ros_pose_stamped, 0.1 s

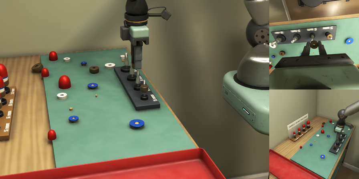R 447 -16 977, 1 0 -100, 0 100 0, 27. Camera 738 1160 1435, -22 -89 -41, -97 24 -1
pose: {position: {x: 0.4469, y: -0.0159, z: 0.9773}, orientation: {x: 0.001, y: 1.000, z: 0.001, w: 0.003}}
gripper: {position: 0.0272}

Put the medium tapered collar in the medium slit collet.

pose: {position: {x: 0.4400, y: -0.0223, z: 0.9703}, orientation: {x: 0.000, y: 1.000, z: 0.000, w: 0.000}}
gripper: {position: 0.0003}
